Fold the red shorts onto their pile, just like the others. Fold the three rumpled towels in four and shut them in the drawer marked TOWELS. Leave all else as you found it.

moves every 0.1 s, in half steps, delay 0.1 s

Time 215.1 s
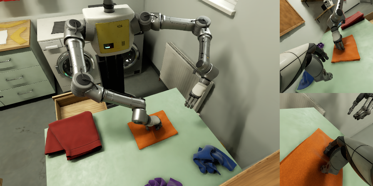C549 R530731379503600495591499541041t513520634i525577635m506576635r489572632e431640388 L588693405489599487559517579050t513482634i525416635m507416635r489416632e607615510

Rt501505500i500495500m500495500r500494499
Rt501506500i500495500m500495500r500494500
Rt501506500i500495500m500494500
Rt501506500i500494500m500494500r500495500
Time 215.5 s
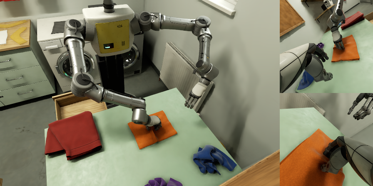C549 R530731379503600495591499541032t514523634i525572636m506571636r489564631e431640388 L588693405489599487559517579050t513482634i525416635m507416635r489416632e607615510

Rt501506500i500494500m500494500r500494500
Rt501507500i500494500m500494500r500494500
Rt501508500i500494500m500494500r500495500
Rt501508499i500494499m500493499r500494500
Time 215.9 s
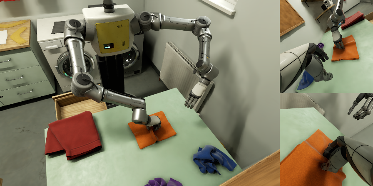C549 R530731379503600495591499541023t514526635i525566636m506565636r489558632e431640388 L588693405489599487559517579050t513482634i525416635m507416635r489416632e607615510

R494508501t501503499i500493499m500493499r500495500
Ri500494500m500493499
Ri500495500m500494499
Ri500495500m500494499
